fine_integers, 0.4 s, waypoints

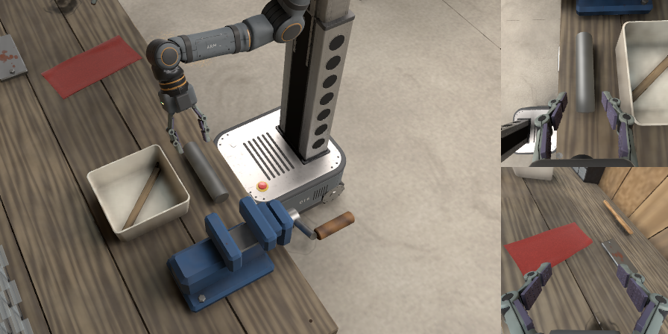R 567 -288 1018, 59 55 -58, 79 -52 32, 106. L 479 293 951, 0 50 -87, 100 0 0, 62. Camera 785 1091 2050, -29 -49 -82, -87 50 1
56654,-28848,101766,-22355,-14480,-13428,10596,47888,29348,95124,-19288,-19261,-5126,6162

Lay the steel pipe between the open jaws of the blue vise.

56672,-28846,101753,-22358,-14492,-13434,10597,48001,28512,91173,-19188,-19325,-5098,5765
